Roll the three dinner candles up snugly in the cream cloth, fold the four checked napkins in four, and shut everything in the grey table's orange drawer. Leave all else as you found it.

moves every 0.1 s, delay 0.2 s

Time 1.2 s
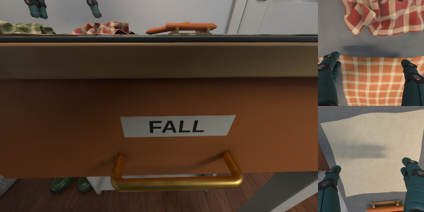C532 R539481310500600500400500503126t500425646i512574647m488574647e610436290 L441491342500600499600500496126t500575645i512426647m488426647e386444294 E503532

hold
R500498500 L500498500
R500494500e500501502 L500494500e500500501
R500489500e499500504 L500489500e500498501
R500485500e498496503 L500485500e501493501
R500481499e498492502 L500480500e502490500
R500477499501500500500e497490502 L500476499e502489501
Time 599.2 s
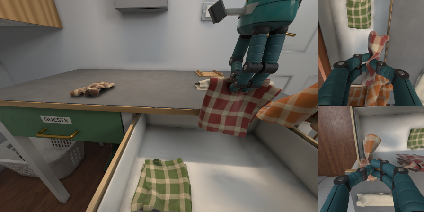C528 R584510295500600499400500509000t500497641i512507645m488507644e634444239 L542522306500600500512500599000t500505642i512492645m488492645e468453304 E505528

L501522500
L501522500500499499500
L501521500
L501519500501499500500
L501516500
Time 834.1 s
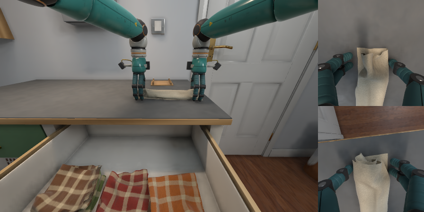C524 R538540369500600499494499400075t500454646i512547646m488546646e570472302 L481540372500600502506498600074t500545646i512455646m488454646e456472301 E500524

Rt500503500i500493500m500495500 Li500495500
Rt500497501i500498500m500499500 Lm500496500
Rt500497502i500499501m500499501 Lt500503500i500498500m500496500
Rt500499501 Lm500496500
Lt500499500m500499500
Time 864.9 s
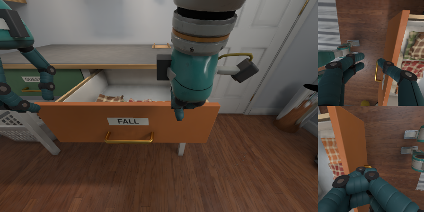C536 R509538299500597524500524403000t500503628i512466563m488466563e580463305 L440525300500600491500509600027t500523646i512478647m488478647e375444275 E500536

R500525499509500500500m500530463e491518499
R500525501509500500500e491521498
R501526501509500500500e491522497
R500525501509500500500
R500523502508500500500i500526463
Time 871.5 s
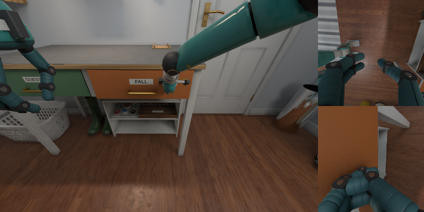C536 R508568384499578562500562422000t500506631i512468562m488468562e556482305 L440526300500600491500509600027t500523646i512478647m488478647e375444275 E500536

R502502513
R502502512t500500503
R502503511t500501502m500530464
R503503509t500502502m500531465
R503502507t500502501i500529465m500529466
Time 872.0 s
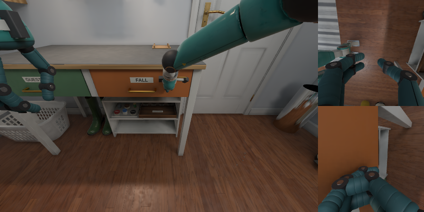C536 R508568389499578562500562422000t500507632i512468561m488468561e551484304 L440526300500600491500509600027t500523646i512478647m488478647e375444275 E500536

Rt500502501i500530466m500531465
Rm500528466
Rt500501502i500527467m500527466
R503503503i500529466m500530465 Lt500504500i500497500m500497500
R503501496t500500502i500527467m500529465 Lt500512500i500488500m500488500
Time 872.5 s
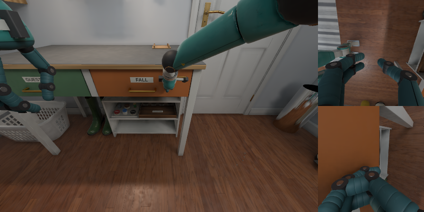C536 R506575387499578563501563422000t500510632i512469561m488469560e547492301 L438533297500600491500509600027t500523646i512478647m488478647e373452272 E500536

R504499488t500500502i500529466m500528466 Lt500520500i500480500m500480500
R503496480497501500500t500501501i500527468m500526465 Lt500525500i500475500m500475500
R502494474t500498497i500525466m500530465 Lt500526500i500473500m500473500
R502493472498500500500t500497495i500528466m500528467e522483505 Lt500524499i500473499m500473499
R503493472497500500500t500497495i500525466m500527466 Lt500523500i500474499m500474499
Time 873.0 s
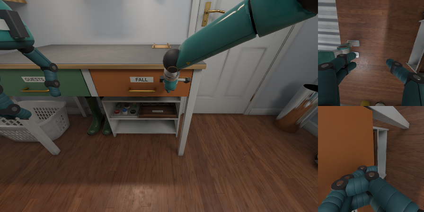C536 R509566383500579561500561421000t500504637i512469561m488469560e555481304 L440526300500600491500509600073t500546646i512456647m488456647e375444275 E500536

R504490473496500500500t500497497i500527468m500530466 Lt500515500m500483499
R504487472495500500500t500498498m500528467
R505483470494500500500m500529467 Lt500506499
R505479469493500500500e520476501 Lt500503499
R506477467492500500500e519474500
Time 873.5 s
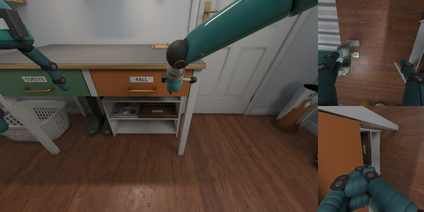C536 R511561368500583556500556417000t500500630i512468560m488468559e567473306 L440525300500600491500509600126t500572646i512426646m488426646e375444275 E500536

R506475467491500500500e519474499
R507473467491500500500e518475498
R507474468490500500500e518476496
R506473470490500500500e514477496
R505475472491499500500e514479495
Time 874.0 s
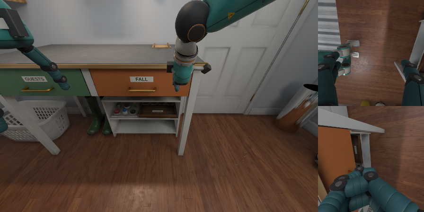C536 R515547350500590543500543410000t500500630i512468560m488468559e578459306 L440525300500600491500509600126t500575645i512426646m488426646e375444275 E500536

R505478474492500500500e512482495
R505479477493500500500
R504484481493500500500t500499500
R503488486495500500500
R501493493
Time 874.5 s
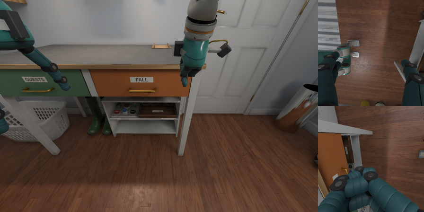C536 R519536335500596529500529404000t500500630i512468560m488468559e585449303 L440526300500600491500509600126t500575645i512426646m488426646e375444275 E500536

R500498498499500500500
R500500500
hold
hold
hold
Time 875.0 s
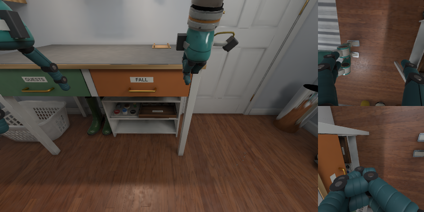C536 R519533333500597526500526403000t500500630i512468559m488468559e587447302 L440526300500600491500509600126t500575645i512426646m488426646e375444275 E500536

Rt500498500i500521473m500522472
Rt500479512i500499498m500501498
Rt500453517i500499545m500499547
Rt500436513i500537586m500539588
Rt500438502i500601589m500603589
Rt500455494i500618579m500618579
Rt500466491i500619577
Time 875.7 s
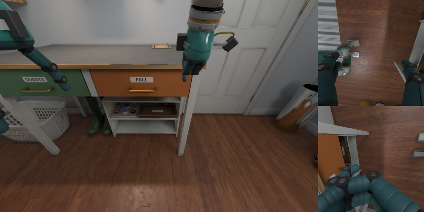C536 R519533333500597526500526403000t500461649i512457570m488457570e587447302 L440526300500600491500509600126t500575645i512426646m488426646e375444275 E500536

Rt500474490
Rm500620577
Rt500478490i500619578
Rm500619578
hold
Rt500479491i500619578
hold
Rt500479491
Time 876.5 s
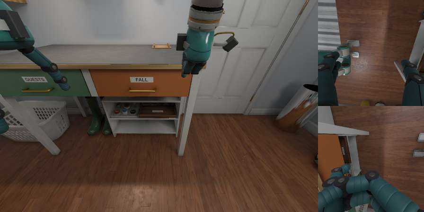C536 R519533333500597526500526403000t500444649i512455569m488455569e587447302 L440526300500600491500509600126t500575645i512426646m488426646e375444275 E500536

hold
Ri500619579
Rt500478491m500619579
Ri500619579
Rt500479490
Ri500619579
Ri500619579m500619579
hold
hold
hold
Rt500478491
Ri500619580
hold
hold
Rm500620580
Rt500478491
hold
hold
Rm500620580
hold
hold
hold
Rt500478492
hold
Rt500478491
Rm500620580
hold
hold
Ri500620580
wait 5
Ri500609584m500609584
Rt500474490i500613583m500612584
Rt500467485i500629576m500623579
Rt500459479i500639570m500635572
Rt500454473i500646565m500641568
Ri500646566m500642569
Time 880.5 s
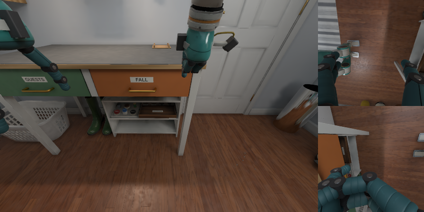C536 R519533333500597526500526403000t500445645i512452568m488452568e587447302 L440526300500600491500509600126t500575645i512426646m488426646e375444275 E500536

Rt500469479m500643569
Rt500474480
hold
hold
Rt500477482
hold
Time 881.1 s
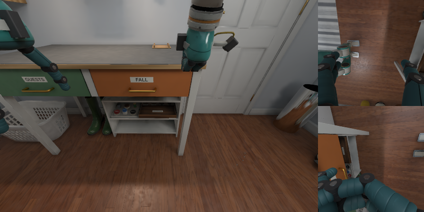C536 R519533333500597526500526403010t500422636i512449565m488449565e587447302 L440526300500600491500509600126t500575645i512426646m488426646e375444275 E500536

hold
hold
hold
hold
Rt500478483
hold
hold
Rt500478482
hold
Rt500478483
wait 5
Rt500479482
hold
Rt500483486i500641574m500638576
Rt500488492i500635578m500631580
Rt500515507i500611588m500608589
Rt500548513i500590592m500588592
Rt500578504i500554587m500556587
Rt500591477i500552577m500558579
Rt500569473
Rt500546474i500542534
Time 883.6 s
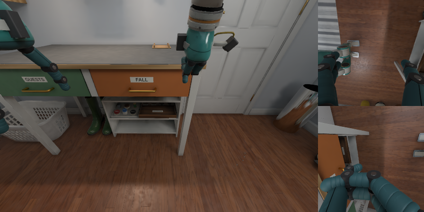C536 R519533333500597526500526403000t500480650i512451596m488452596e587447302 L440526300500600491500509600126t500575645i512426646m488426646e375444275 E500536

Rt500526482m500531515
Rt500502495i500517503m500518503
Rt500494497i500522483m500521484
Rt500482500i500529471m500526470
Rt500480503i500533480m500534476
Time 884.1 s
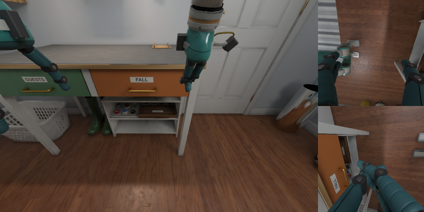C536 R519533333500597526500526403000t500523637i512477639m488479641e587447302 L440526300500600491500509600126t500575645i512426646m488426646e375444275 E500536

Rt500477507i500531496m500532493
Rt500468515i500525504m500526503
Rt500466518i500523505m500522508
Rt500472517i500523509m500522510
Rt500459523i500523511m500523514
Rt500441527i500535529m500532529
